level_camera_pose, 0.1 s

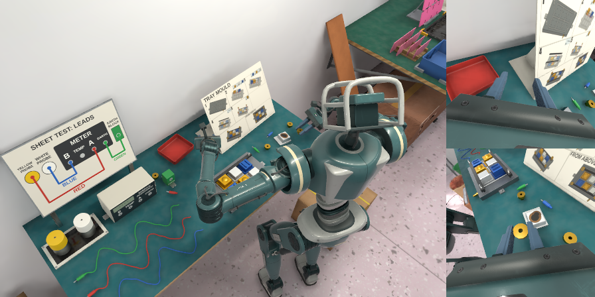R 436 1271 1178, -71 64 -29, -37 1 93, 27. L -21 1223 1075, -7 57 82, 99 -2 10, 53. Base. Camera 1362, 3 77 64, 100 -4 0
R609818545429564471463501593027 L495806519493557582599498510053 B500500500

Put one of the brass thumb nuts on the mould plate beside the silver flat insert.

R601815534431563465455500589000
